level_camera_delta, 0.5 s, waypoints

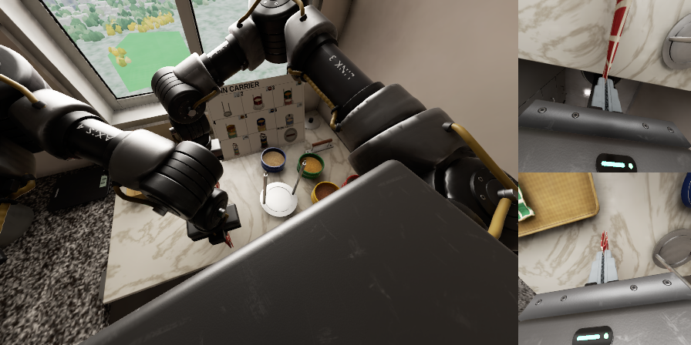R -165 490 319, 0 100 0, 95 1 30, 2. L -102 489 118, 0 100 0, 95 0 30, 2. Base. Camera 642, 0 84 54, 100 0 0

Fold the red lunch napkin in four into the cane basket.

R500499501500500500501 L500499500500500500501
